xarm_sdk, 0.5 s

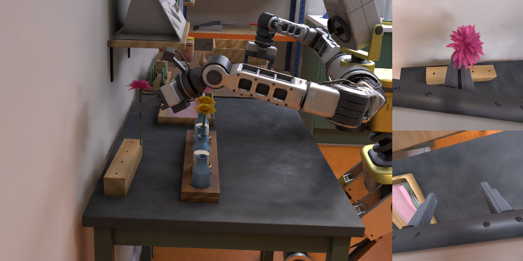R 352 -325 912, 17 2 -99, -98 -11 -17, 80. L 610 474 1003, 86 -15 -50, -18 -98 0, 2. Base. Camera 346 1585 1352, 11 -94 -33, -99 -13 3
right.set_servo_cartesian([351.6, -325.1, 912.2, -170.1, -0.2, -83.6])
right.set_gripper_position(619)
left.set_servo_cartesian([609.5, 473.5, 1003.5, -179.6, -60.3, -10.5])
left.set_gripper_position(18)
base.move(0.0, 0.0, 0.0)

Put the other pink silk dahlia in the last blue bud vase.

left.set_servo_cartesian([553.9, 487.7, 1015.7, -180.2, -60.0, -0.6])
left.set_gripper_position(37)
